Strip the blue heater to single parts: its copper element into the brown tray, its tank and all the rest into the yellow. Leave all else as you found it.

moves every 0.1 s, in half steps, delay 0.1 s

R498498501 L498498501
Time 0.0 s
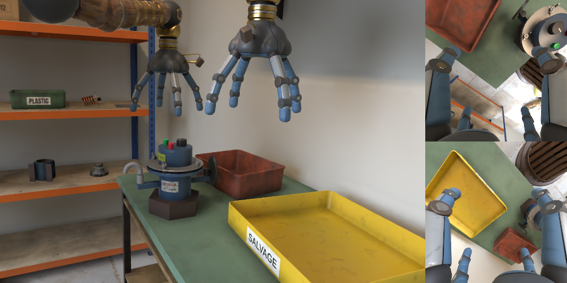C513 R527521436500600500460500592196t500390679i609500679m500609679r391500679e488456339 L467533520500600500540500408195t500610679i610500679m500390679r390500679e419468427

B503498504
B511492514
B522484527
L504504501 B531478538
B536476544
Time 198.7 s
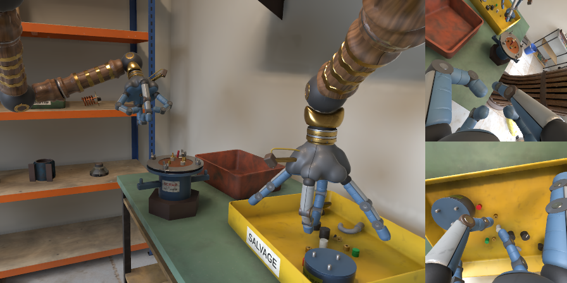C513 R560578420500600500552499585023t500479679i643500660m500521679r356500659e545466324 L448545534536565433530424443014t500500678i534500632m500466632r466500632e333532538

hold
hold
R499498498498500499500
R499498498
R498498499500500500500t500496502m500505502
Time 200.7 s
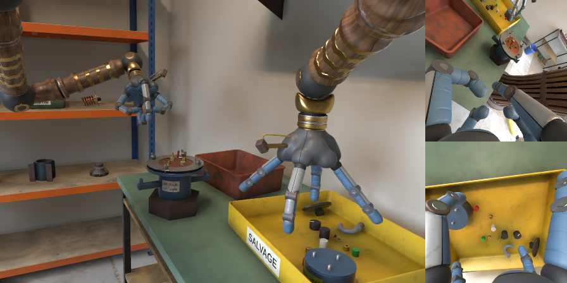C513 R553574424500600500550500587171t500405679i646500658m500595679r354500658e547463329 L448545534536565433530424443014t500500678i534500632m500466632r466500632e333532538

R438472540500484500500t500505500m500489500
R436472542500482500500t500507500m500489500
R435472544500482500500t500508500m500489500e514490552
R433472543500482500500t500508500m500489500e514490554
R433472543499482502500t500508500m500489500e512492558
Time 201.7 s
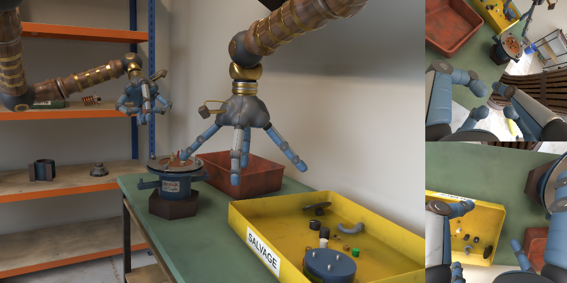C513 R518559449501600500518500598115t500427679i646500658m500561679r354500658e553458357 L448546534536565433530424443014t500500678i534500632m500466632r466500632e333532539

R436472542500482500500t500511500m500487500
R434474541502482501500t500512500m500487497e500494571
R434474541502482501500t500512499m500487491e495492574
R434476541500482500500t500513500m500488488e495492576
R433478543499482502500t500513499m500488487e489500580
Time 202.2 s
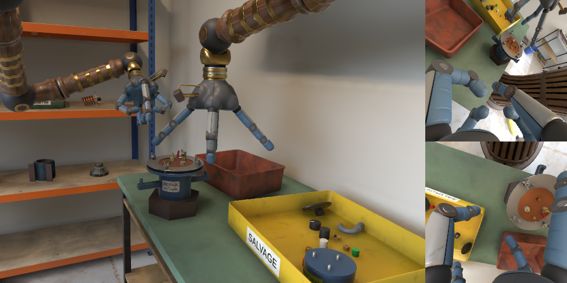C513 R500552461501600500501500600078t500444679i646500658m500541674r354500658e552455377 L448545534536565433530424443014t500500678i534500632m500466632r466500632e333532538

R435480546499482502500t500512495m500489491e487502580
R436484542502482501500t500512489m500489495e484498577
R439488539502486501500t500511487m500490499
R444496534500490500500t500511489m500489500
R454502530500492500500t500510494m500495500
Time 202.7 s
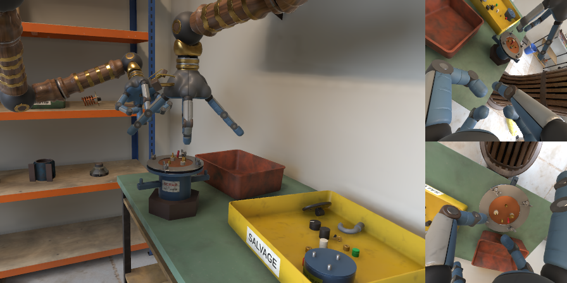C513 R483548474500600500486500599042t500464667i646500658m500525663r354500658e548455398 L448546534536565432530424443014t500500678i534500632m500466632r466500632e333532538

R465510521t500508498m500495500
R478516512
R489514503t500504500m500498500
R496506499t500504500
Rt500506500
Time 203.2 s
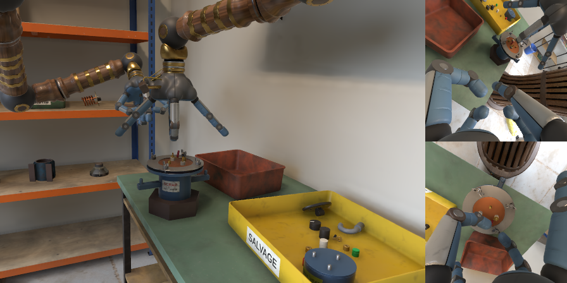C513 R476551478501600499483501599026t500474663i646500658m500519663r354500658e546459405 L448545534536565433530424443014t500500678i534500632m500466632r466500632e333532538

Rt500506500
Rt500501499m500498499
R499508498t500502500m500499500
R499526496502498501500t500501500e500510500
R499540496t500502500
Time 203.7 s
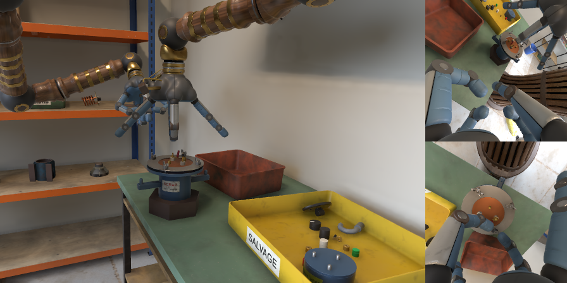C513 R476552478500600500483500599019t500480663i646500658m500518663r354500658e546460405 L448545534536565432530424443014t500500678i534500632m500466632r466500632e333532538

R501546498
R499544498
R499536496
R499522496
hold
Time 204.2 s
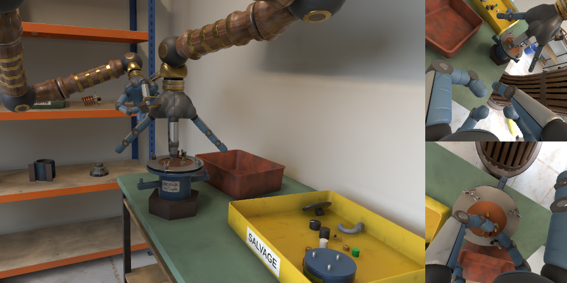C513 R476564478500600500483500598018t500481663i646500658m500518663r354500658e545467405 L448545534536565433530424443014t500500678i534500632m500466632r466500632e333532538

hold
hold
Rt500505500m500495500
hold
Rt500505500m500494500
Rt500505500m500494499
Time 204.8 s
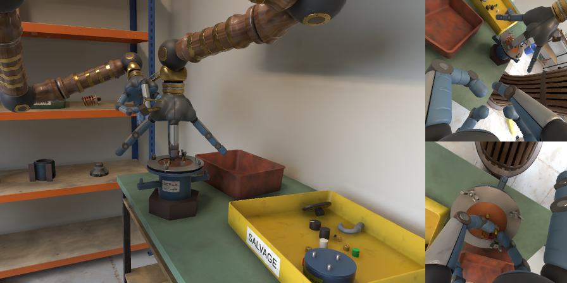C513 R476564478500600500483500598010t500485663i646500658m500515663r354500658e545467405 L448545534536565432530424443014t500500678i534500632m500466632r466500632e333532538

Rt500505500m500494499
Rt500500499m500498499
Rt500502497i498500502m500495495r501500501
Rt500503496i493500506m500493494r506500505
Rm500494495r509500507
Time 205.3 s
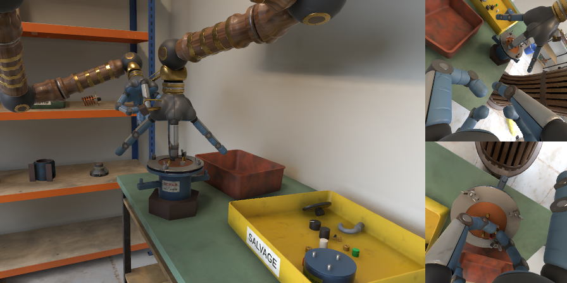C513 R476564478500600500483500598007t500487663i645500658m500513664r355500658e545467405 L448545534536565432530424443014t500500678i534500632m500466632r466500632e333532538

Ri492500506r509500507
R501494498i492500506r508500506
R501486498i492500506r508500506
R501480496i492500505r508500505
R499478496499502502500i493500504r507500505
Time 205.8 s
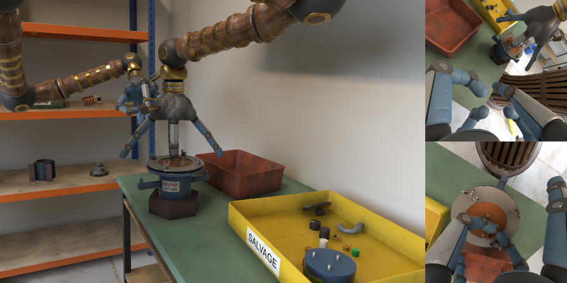C513 R476562478500600500483500598006t500487663i633500668m500512663r368500668e545465405 L448545534536565432530424443014t500500678i534500632m500466632r466500632e333532538

R499478498
R501480498i494500503m501495497r505500503e499486502
R504472495i494500503r501500500e504478495
R507460492e505474489
R526456481500506500500r501500500e514472465
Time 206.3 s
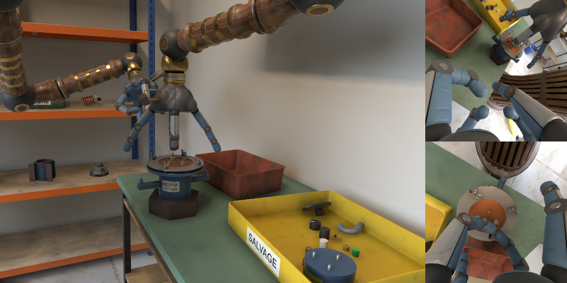C513 R477556478499600500483500599006t500487663i623500673m500512663r375500673e546460403 L448546534536565432530424443014t500500678i534500632m500466632r466500632e333532538

R555460462500514500500t500504497r504500502e523470434
R578474446500520500500e524482409
R589490438500526500500e524488395
R591504437500530500500e518496395
R591512439500530500500e512502399
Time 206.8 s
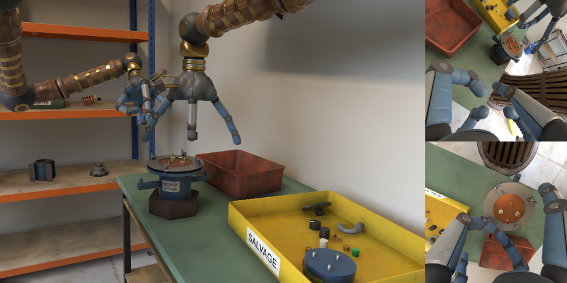C513 R495549466499600501501499600006t500487663i622500674m500512663r378500674e552455378 L448545534536565432530424443014t500500678i534500632m500466632r466500632e333532538

R590516441498530499500e507506404
R590520441498532499500e502502407
R589524438500532500500e497506410
R589522438501530498500e493508415
R591524439499530498500e491508423
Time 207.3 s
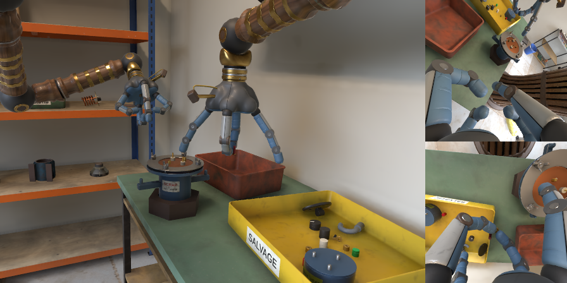C513 R520554450499600501530500595006t500487663i622500674m500512663r378500674e552457351 L448545534536565433530424443014t500500678i534500632m500466632r466500632e333532538

R590526441498532499500e489510430
R588528440500532500500e486512433
R588530442501530498500e485512435
R586534441501530498500e484520446
R586540441499530498500e486522454
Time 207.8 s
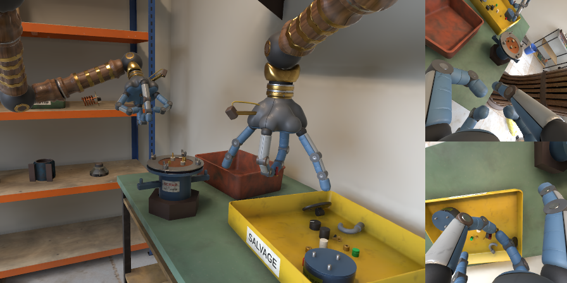C513 R544562434499600500556500583006t500487663i622500674m500512663r378500674e548460333 L448545534536565433530424443014t500500678i534500632m500466632r466500632e333531538

R583546445498530499500e487530465
R578554447500530500500e488530469
R568564453501528498500
R557576462501520498500
R539578474501512498500
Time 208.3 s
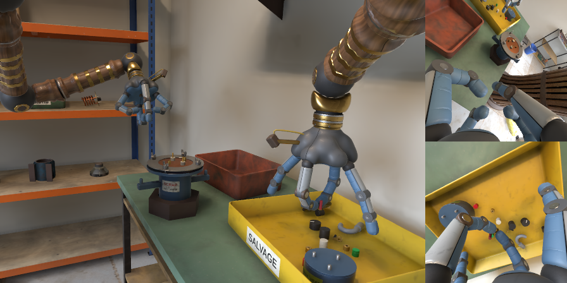C513 R565578420498600500577501564006t500487663i622500674m500512663r378500674e545470325 L448545534536565433530424443014t500500678i534500632m500466632r466500632e333532538

R518574487e497546512
R504562495e499534516
R498548499
R496530501
R498512501
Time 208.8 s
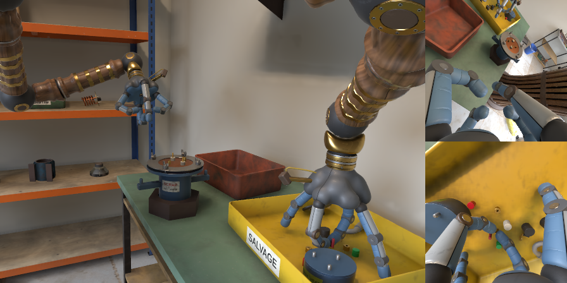C513 R570595417499600500579501562006t500487663i622500674m500512663r378500674e544479327 L448545534536565433530424443014t500500678i534500632m500466632r466500632e333532538

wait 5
R498498499
hold
hold
R498498499m501497498r501500500
Rt500501499m500499499
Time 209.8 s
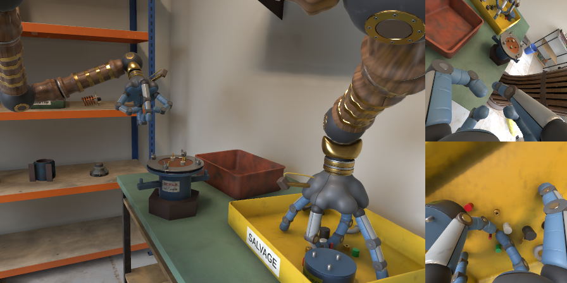C513 R569596418499600500579500562006t500487663i622500674m500512663r378500674e544480327 L448545534536565433530424443014t500500678i534500632m500466632r466500632e333532538

Rt500499500m500501500r499500500
Rt500498500r499500500
Rt500497500m500503500
R498494499500498500500t500495500i506500497m500505500r495500497
R498476499500500500500i514500492m500506500r486500491
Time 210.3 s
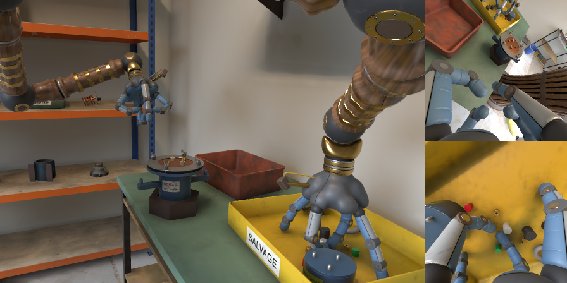C513 R569596418499600500579500562010t500485663i622500674m500514663r377500674e544479327 L448545534536565433530424443014t500500678i534500632m500466632r466500632e333532538

R499452498i518500488m500504500r484500489
R499430498i516500489r484500489e505458491
R498420499499500498500i511500491r489500491e506450493
R498430499i507500494r493500494e505456497
R498448499r497500497
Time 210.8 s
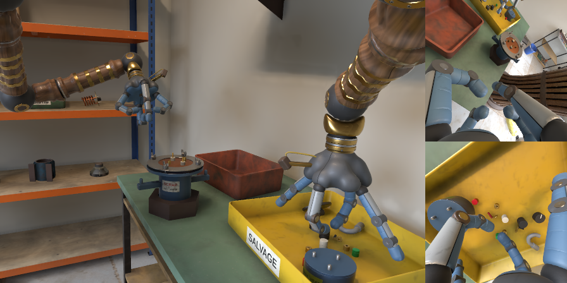C513 R569580418501600500579499562018t500481663i643500660m500519663r357500660e544469324 L448545534536565433530424443014t500500678i534500632m500466632r466500632e333532538

R500472500i505500496r495500496
R498490499i505500496r495500496
Rr495500496
hold
Rm500501500r500500499
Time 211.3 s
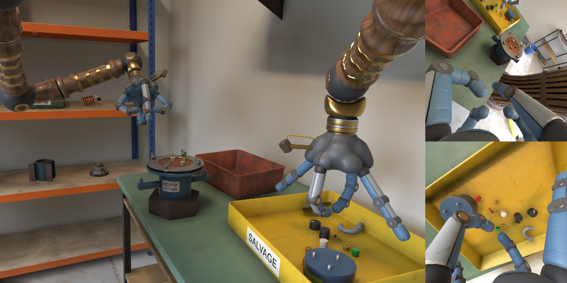C513 R569575418500600500579500562018t500481663i645500658m500519663r355500658e544467323 L448545534536565433530424443014t500500678i534500632m500466632r466500632e333532538

Rt500489508i496500504m500511508r505500504
Rt500465518i484500512m500535517r516500512
Rt500435519i472500518m500570519r527500518
Rt500431510i470500517m500576509r530500517
Rt500446499i479500509r522500511
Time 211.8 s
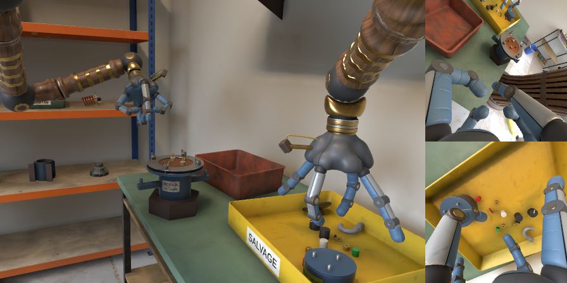C513 R569575418500600500579500562113t500433683i625500673m500566684r373500671e544467323 L448545534536565433530424443014t500500678i534500632m500466632r466500632e333532538

Rt500469495m500530494
hold
hold
R488494505500502500500t500506499i497500500m500498499r504500500
R478488512t500513500i492500500m500492500r509500500
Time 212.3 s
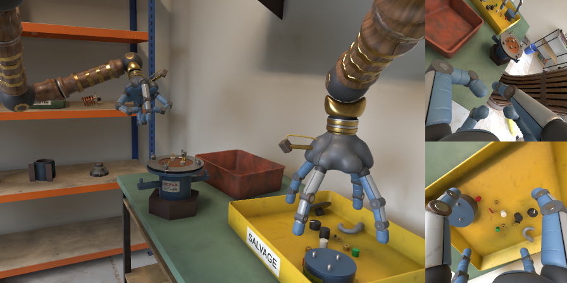C513 R569575418500600500579500561196t500390679i610500679m500609679r390500679e544467324 L448545534536565433530424443014t500500678i534500632m500466632r466500632e333532538

R467482520500506500500i489500500m500488500r512500500
R460478524500510500500t500509500i489500500m500488500r511500500
R452476530500514500500t500505500i489500500m500488500r511500500e510490524
R449474533500518500500t500504500i489500500m500488500r511500500
R444472536500520500500t500504500i489500500m500488500r511500500
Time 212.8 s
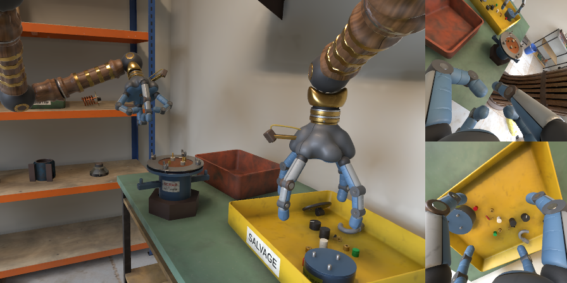C513 R559570424501600500584500554166t500406679i594500679m500592679r406500679e546465327 L448545534536565433530424443014t500500678i534500632m500466632r466500632e333532538

R441470537500522500500t500506500i489500500m500488500r511500500
R439470537499524502500t500507500i489500500m500488500r511500500e511494532
R441470537499526502500t500508500i489500500m500488500r511500500
R441470537500526500500t500508500i489500500m500488500r511500500
R439472537502524501500t500509500i489500500m500488500r512500500
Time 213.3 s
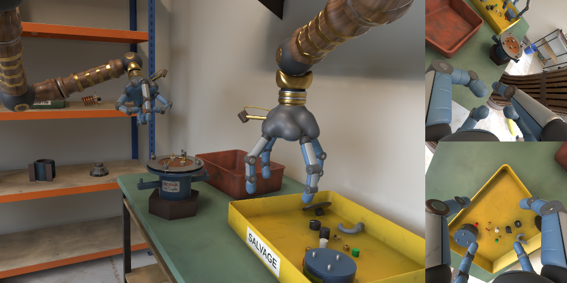C513 R543562435501600499594500533138t500416679i577500679m500574679r423500679e549464336 L448545534536565433530424443014t500500678i534500632m500466632r466500632e333532538

R441470537502524501500t500509500i489500500m500488500r512500500e510498545
R441472537499524502500t500509500i488500500m500488500r512500500
R441472537499524502500t500509500i488500500m500488500r512500500
R441472537500524500500t500511500i488500500m500488500r512500500
R441472537500524500500t500512500i487500500m500488500r513500500e509498557
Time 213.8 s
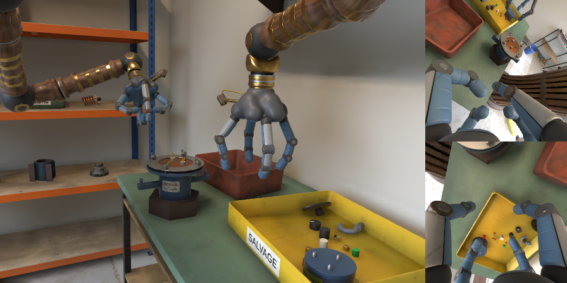C513 R527555446500600500600500510107t500430679i560500679m500556679r440500679e551464348 L448545534536565433530424443014t500500678i534500632m500466632r466500632e333532538

R441472537500524500500t500512500i487500500m500488500r513500500e509494557
R439474537502524501500t500513500i487500500m500488500r513500500
R439476537502524501500t500513500i487500500m500488500r513500500
R439478537499524502500t500513500i487500500m500487500r513500500
R439480537499524502500t500513500i486500500m500487500r513500500e500502566
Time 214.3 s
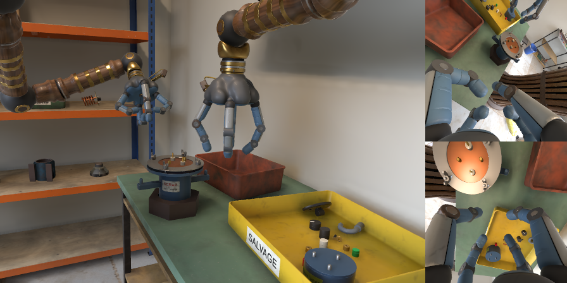C513 R511548457501600500599499486069t500450679i541500680m500539679r459500679e553464364 L448545534536565433530424443014t500500678i534500632m500466632r466500632e333532539

R444488534500520500500t500513499i486500499m500487499r513500499e499500562
R449494531500514500500t500513499i486500499m500492499r513500499
R455500525502508501500t500513499i493500499m500494499r506500499
R465504519502506501500t500512500i495500500m500496500r505500500
R476510512t500503500i498500499m500499500r502500499
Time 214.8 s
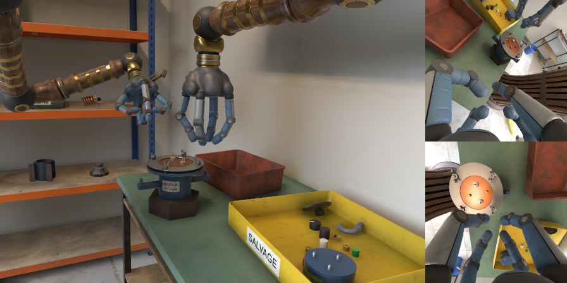C513 R497546466500600500596500472035t500470679i524500679m500524678r475500679e552465379 L448546535536565432530424443014t500500678i534500632m500466632r466500632e333532538

R485514508t500501499i492500498m500493498r508500498
R493510502t500502500i499500500m500499500r502500500
Rt500501500i499500500m500499500r501500500
Rt500504499i497500498m500497498r503500498
Rt500501501i501500501m500501501r499500501
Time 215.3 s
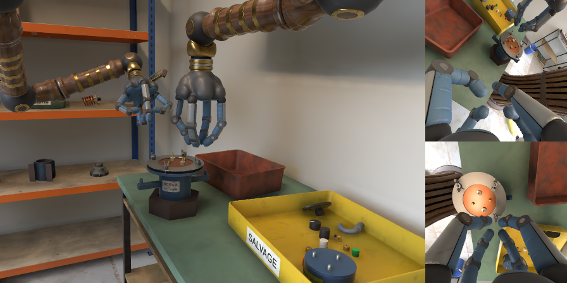C513 R495548468500600500596500471025t500476678i519500677m500520677r481500677e551467381 L448545534536565433530424443014t500500678i534500632m500466632r466500632e333532538

Rt500501500i499500500m501500500r501500500
Rt500502499i496500499m500496499r504500499
Rt500502500i502500501m500501501r498500501
R499500496t500502499i499500499m500498499r501500499
Rt500504499i496500498m500496498r504500498
Rt500500501i503500501m500503501r498500501
R501498496m500504502
Ri505500502r495500502
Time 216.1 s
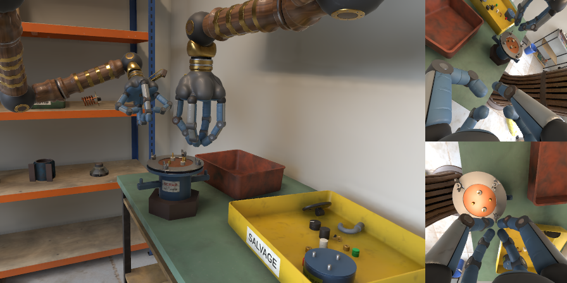C513 R495548468500600500596500471020t500479678i518500677m500518677r482500677e551467381 L448545534536565432530424443014t500500678i534500632m500466632r466500632e333532538

R501508498t500498500i504500501m500504501r496500501
R501524498500498500500e499508502
R501538498500496500500r498500500
R500546500500496500500
R501544498
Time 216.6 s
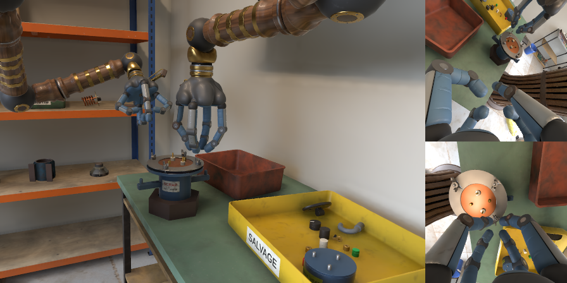C513 R495554468500600500596500473028t500477679i523500679m500524679r477500679e551471381 L448545534536565433530424443014t500500678i534500632m500466632r466500632e333532538

R501534498
R499520498
hold
R499500498
hold
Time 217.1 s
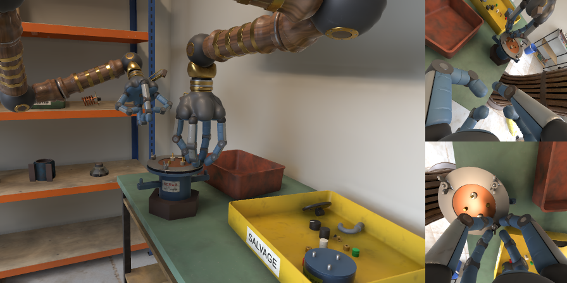C513 R495561468500600499596500473028t500477679i523500679m500524679r476500679e550474381 L448545534536565433530424443014t500500678i534500632m500466632r466500632e333532538

hold
R499500498502498501500t500505500i495500500m500495500r505500500
R499500498502496501500
R499498496500496500500i495500500m500495500r505500500
R499498496500496500500t500502500
Rt500507497i489500495m500489495r510500495
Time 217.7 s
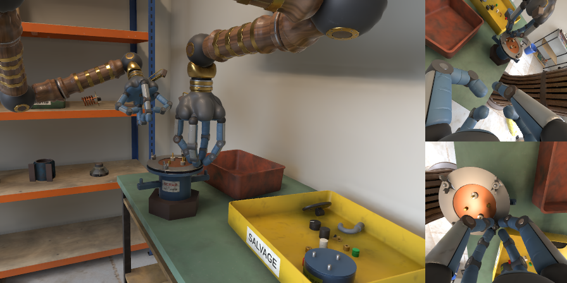C513 R495561468500600500597500476019t500481679i519500679m500519679r481500679e551474381 L448545534536565432530424443014t500500678i534500632m500466632r466500632e333532538

R501500498500496500500t500514492i479500487m500479487r521500487
R501500498500484500500t500510494i485500491m500484491r516500491e501490504
R501498498500468500500i489500494m500490494r512501493
R499498498500456500500t500509494i487499492m500490494r515502491
R499500498502450501500t500511494i484498490m500485491r518504489e501484504
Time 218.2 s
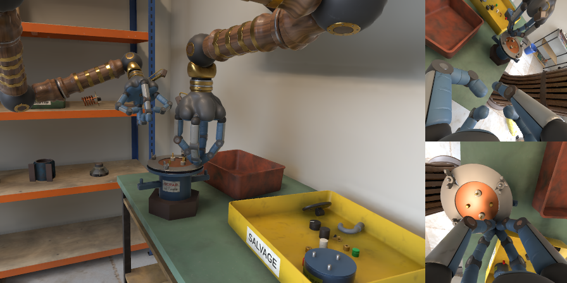C513 R495561468500600500600500493005t500486676i512502676m500510675r485497677e551472382 L448545534536565432530424443014t500500678i534500632m500466632r466500632e333532538

R501500498502446501500i483496489r519505489
R499500498500444500500t500506497i483494489r517508489
R499500496500444500500t500505497i483496489r518506489e500484508
R499500496500442500500t500506496i482496488m502486491r519506488
R500500494500426500500t500507496i482495488m502485490r520506487e502474507
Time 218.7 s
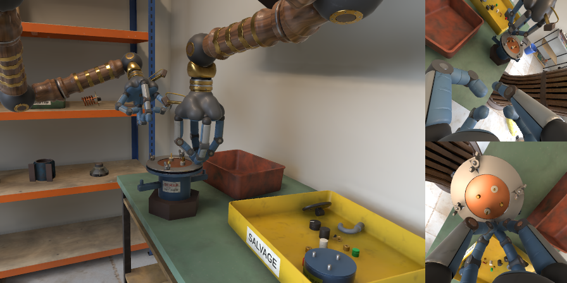C513 R495561468500600500590500543000t500492673i511505675m498509674r487493676e551467383 L448546535536565432530424443014t500500678i534500632m500466632r466500632e333531538

R500502494500410500500t500508495i481495487m502484489r521507486
R500500494500404500500t500507495e499476510
R499502496500402500500t500506496i482496488m502485490r519507488e499474512
R501502496500402500500t500490506i505496504m502509505r495506503
R501502496500402500500t500495503i499496500m502502501r503506499e499474510
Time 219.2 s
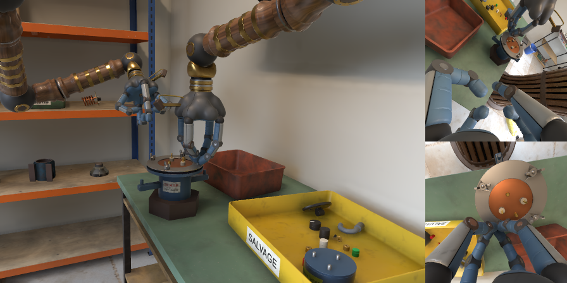C513 R495561468500600500527500596000t500492673i511504675m498509674r487494676e551459385 L448545534536565432530424443014t500500678i534500632m500466632r466500632e333532538

R501502496500402500500t500501499i489496493m502493496r512506493
R501502496500404500500t500505497i483497489m501486491r516505490e496480513
R501502496500404500500
R501502496502402499500t500503499i486497491m501488493r514504492e498478508
R499502498502402501500t500499501i491497495m501494497r508504495
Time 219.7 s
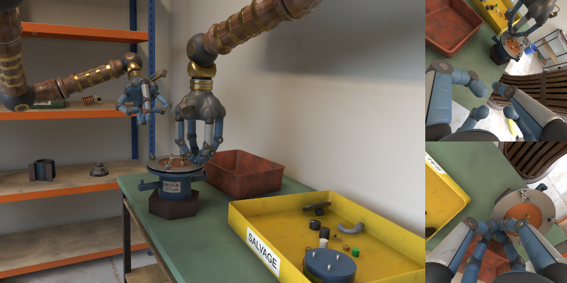C513 R495561468500600500439500579000t500492673i512503676m499511675r487496676e551452388 L448545534536565432530424443014t500500678i534500632m500466632r466500632e333532538

R499502498500404500500t500495503i497497498m501500500r503504498e497484512
R501502496500404500500r503504498
R501502496501404498500i497497498e498482508
R501502496501404498500
R501502498500402500500e497480510
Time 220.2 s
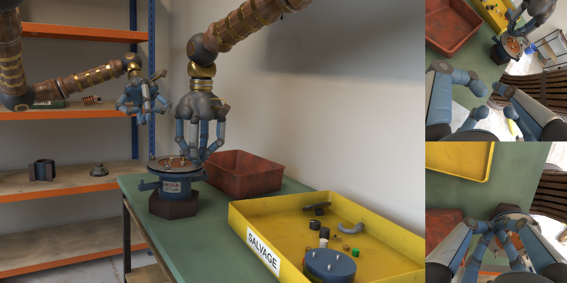C513 R495561468500600500400500500002t500491674i514503677m499512675r485496677e550447390 L448546534536565432530424443014t500500678i534500632m500466632r466500632e333532538

R501504496500402500500t500497502i495497497m501498499r506504497
R501504496500404500500i494497497m501496499r507504497e498486506
R501502498500404500500t500498502i493497496m501495498r508503496
R501504498500404500500t500499501i492497495m500494497r509503495e498488508
R501504496502406501500t500500501i490497495m500493497r510503495
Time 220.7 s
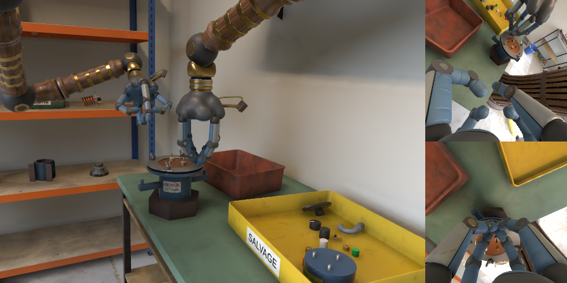C513 R495561468500600500440500420001t500491674i514503677m500511676r486497677e549442392 L448545534536565432530424443014t500500678i534500632m500466632r466500632e333532538

R501504496502408501500i489497494m500492495r511503493e496490507
R501504496500410500500t500501500i488497494m501491495r512503493
R501504498500436500500t500502499i487497493m501490494r512504493
R499504498500472500500i486497492m501489494r513504493
Rt500503499i485497491m500488493r514504492
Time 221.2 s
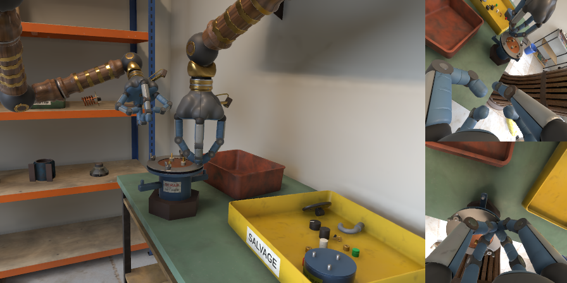C513 R495560468500600500509500400000t500491674i513503677m500511675r487496676e548440393 L448545534536565432530424443014t500500678i534500632m500466632r466500632e333532538

Rt500504498i484497490m500487492r515504491
Rr516504490
R499506498500504500500t500502499i488497492m501490494r513503492
R499508496500508500500t500494502i498497497m501501499r502503497
R499508496498508499500t500486505i508497501m501511503r492503501
R499506496498508499500t500485505i511497502m500513503r490503502
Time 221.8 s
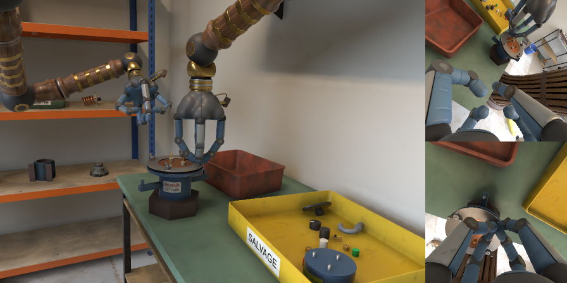C513 R495561468500600500507500400001t500491673i514502676m500511675r486497676e548440394 L448545534536565433530424443014t500500678i534500632m500466632r466500632e333532538

R499498498500510500500t500483507i511497503m500512504r491503503
R499484498500516500500m500506502r492503503e498490499
R499476498500524500500t500498501i502500501r492502503e499484496
R499476498500532500500t500502500r497501501e499488496
R499484496500554500500r500499500e502498494
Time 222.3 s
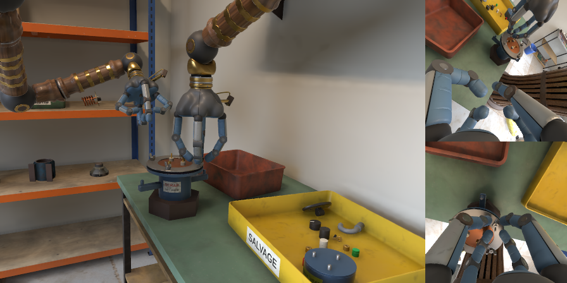C513 R495558468500600500491500400030t500474680i525500679m500524679r474501680e548437393 L448545534536565432530424443014t500500678i534500632m500466632r466500632e333532538

R499494496500580500500r502499499e504510495
R501500498500592500500e502512499
R501500498500596500500
R499498498500596500500e503510497
R499500498500596500500
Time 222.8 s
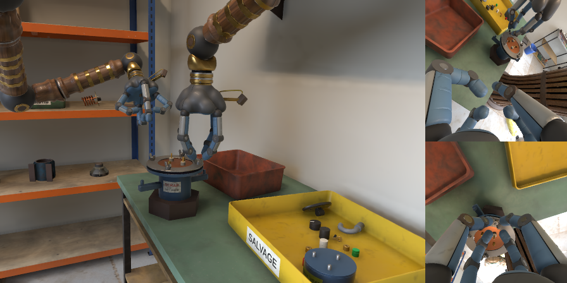C513 R495556468500600500423500436028t500476679i524500679m500524679r476500679e549439391 L448545534536565432530424443014t500500678i534500632m500466632r466500632e333532538

R499500498500596500500e502512499
R499500498500596500500
R499498498500594500500e499510502
R499500496500596500500
R501498498500596500500e500514500
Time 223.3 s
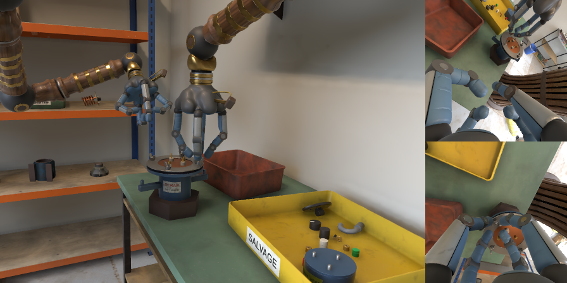C513 R495556468500600500402500521028t500476679i524500679m500524679r476500679e549442390 L448546534536565432530424443014t500500678i534500632m500466632r466500632e333532538

R501498498500596500500
R499500496500596500500e503514497
R499500496500596500500
R499500498500594500500e503512497
R501500498500594500500
